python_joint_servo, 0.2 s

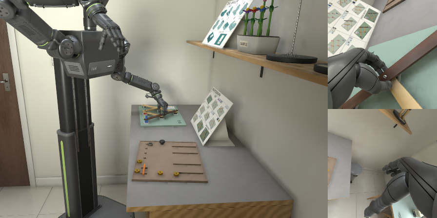R joints -2 123 23 116 -74 62 -141, 452 -306 582, 0 0 -100, 100 0 0, 81, tips 13 -10 103, 18 89 104, 3 90 105, -11 90 102, -24 88 86. L joints -42 30 41 78 94 -54 -82, 179 546 49, 4 -1 -100, -97 25 -4, 19, tips 13 -23 104, 20 -55 105, 5 -55 105, -9 -36 47, -18 -35 43. Torso joints 916. Base. Camera 1067 -1019 657, -46 83 -30, 87 50 3
right.servo_j([-0.032, 2.138, 0.408, 2.026, -1.298, 1.086, -2.453])
right.gripper.move(0.081)
right.move_thumb(0.013, -0.010, 0.103)
right.move_index(0.018, 0.089, 0.104)
right.move_middle(0.003, 0.090, 0.105)
right.move_ring(-0.011, 0.090, 0.102)
right.move_little(-0.024, 0.088, 0.086)
left.servo_j([-0.731, 0.522, 0.720, 1.365, 1.636, -0.941, -1.431])
left.gripper.move(0.019)
left.move_thumb(0.013, -0.023, 0.104)
left.move_index(0.020, -0.055, 0.105)
left.move_middle(0.005, -0.055, 0.105)
left.move_ring(-0.009, -0.036, 0.047)
left.move_little(-0.018, -0.035, 0.043)
torso.move(0.916)
base.move(0.000, 0.000, 0.000)

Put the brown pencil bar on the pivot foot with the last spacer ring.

left.servo_j([-0.730, 0.522, 0.720, 1.363, 1.637, -0.941, -1.433])
left.gripper.move(0.017)
